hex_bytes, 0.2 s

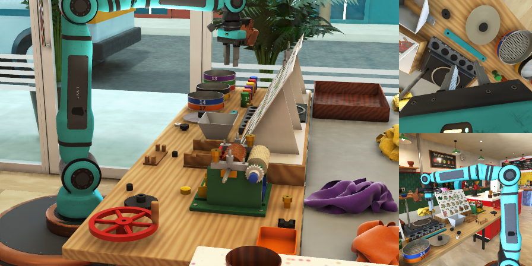R 120 404 2186, 0 100 -1, -61 1 79, 39. Base. Camera 1414, 0 30 96, 100 -1 0

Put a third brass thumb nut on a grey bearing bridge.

5F89388947FB80165AA54800800800
